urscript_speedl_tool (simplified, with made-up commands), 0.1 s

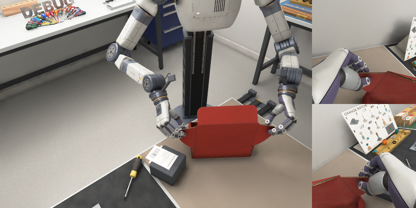R 52 686 581, 70 64 -32, -42 0 -91, 7, tips 15 35 124, 21 57 125, 4 57 126, -13 57 122, -27 56 109. L 371 687 577, -70 64 -31, -40 0 92, 8, tips 15 -35 125, 21 -59 125, 4 -56 125, -12 -58 122, -27 -56 110. Base. Camera 864, -5 68 73, 100 7 0

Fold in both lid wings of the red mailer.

right: speedl(in_tool([0.000, 0.000, 0.000, 0.00, 0.00, 0.00]), a=5)
right: rq_move(246)
right: set_thumb([0.000, 0.000, 0.000])
right: set_index([0.000, -0.015, 0.001])
right: set_middle([0.000, -0.027, 0.001])
right: set_ring([0.000, 0.000, 0.000])
right: set_little([0.000, 0.000, 0.000])
left: speedl(in_tool([0.000, 0.000, 0.000, 0.00, 0.00, 0.00]), a=5)
left: rq_move(245)
left: set_thumb([0.000, 0.000, 0.000])
left: set_index([0.000, 0.011, 0.000])
left: set_middle([0.000, 0.016, -0.001])
left: set_ring([0.000, 0.000, 0.000])
left: set_little([0.000, 0.000, 0.000])
set_base([0.000, 0.000, 0.00])
